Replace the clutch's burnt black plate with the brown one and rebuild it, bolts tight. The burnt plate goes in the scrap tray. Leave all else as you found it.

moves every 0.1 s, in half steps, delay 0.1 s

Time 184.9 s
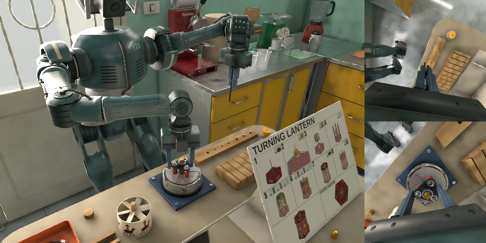C530 R499642420500600500599500512057e425587414 L549603494500600500569500428004e554564567

R500500500
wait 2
R500500500
R502502500
R502504500
R500506500
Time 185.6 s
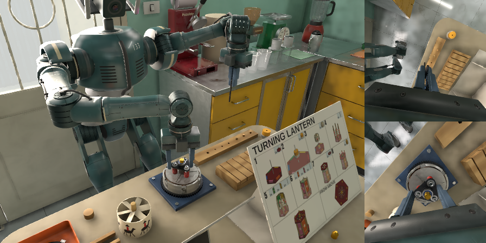C530 R499642420500600500599500512057e425587414 L549603494500600500569500428004e554564567

R500506500
R500508500
hold
hold
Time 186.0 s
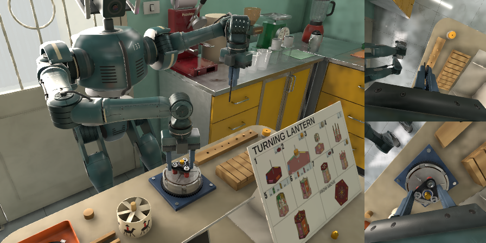C530 R500644420500600500599500512057e425588414 L549603494500600500569500428004e554564567

hold
R500502500500500500514
R500502500500500500511
hold
hold
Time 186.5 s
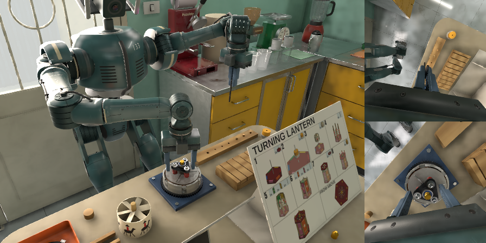C530 R500644420500600500599500512068e425588414 L549603494500600500569500428004e554564567

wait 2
R498476500 L486504479
R498452500498498499500 L470506456
R491438496489492490500 L455508435
R480438493477484481460 L448510422500498500500
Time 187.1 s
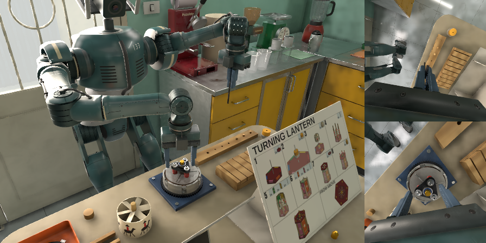C530 R499637420501600498599499514068e423584413 L545604488500600500569500428004e554561558

R468452489464478472460e429462472 L444512415
R464472488459472467460 L444512415e486476413
R460482489456470466500 L444512417498498500500
R461480491454470464500 L444510417
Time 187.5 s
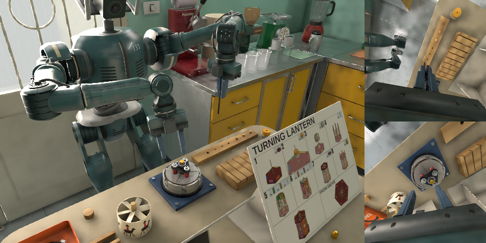C530 R493629418524594475593485533040e406578407 L534606470500600501570500429004e552556539

R461480493454468464500 L444512417
R461478493454468464500 L444512417
R459478494453468462500 L444512415
R462478497456472466500 L447510421498498500500
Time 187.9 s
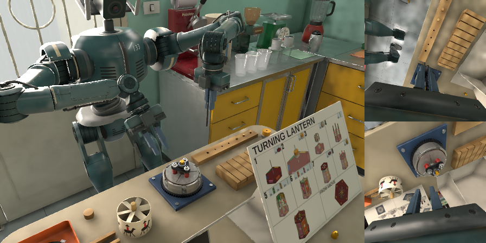C530 R484624416555570455577477560022e385581405 L522609452500600500571500429004e545555520

R475482500469480477500 L464508445
R488490501484488487500 L481504472
R494494500492494492500 L492502485
R493496498492496494500 L493500487
